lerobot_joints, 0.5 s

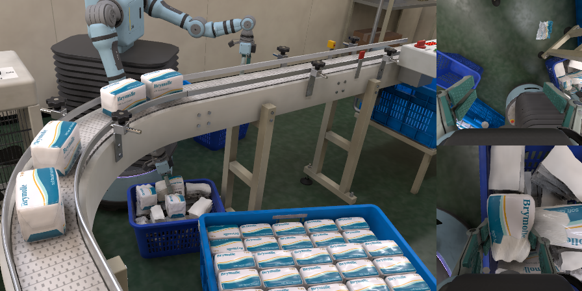R joints 11 7 33 25 -33 -45, 321 -248 242, 23 11 -97, 41 -91 0, 63. L joints 64 0 43 0 -108 0, 552 212 648, 0 0 -100, 0 -100 0, 120. Torso joints 68. Camera 750 -1634 1304, -14 85 -50, 98 19 7
{"right_j1.pos": 10.7, "right_j2.pos": 6.8, "right_j3.pos": 33.1, "right_j4.pos": 24.7, "right_j5.pos": -32.5, "right_j6.pos": -44.5, "right_grip.pos": 52, "left_j1.pos": 64.1, "left_j2.pos": 0.0, "left_j3.pos": 43.4, "left_j4.pos": 0.0, "left_j5.pos": -107.6, "left_j6.pos": 0.0, "left_grip.pos": 100, "t1.pos": 68.2}

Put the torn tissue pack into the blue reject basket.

{"right_j1.pos": 10.3, "right_j2.pos": 6.9, "right_j3.pos": 34.1, "right_j4.pos": 24.3, "right_j5.pos": -33.1, "right_j6.pos": -44.1, "right_grip.pos": 70, "left_j1.pos": 64.1, "left_j2.pos": 0.0, "left_j3.pos": 43.5, "left_j4.pos": 0.0, "left_j5.pos": -107.6, "left_j6.pos": 0.0, "left_grip.pos": 100, "t1.pos": 68.2}
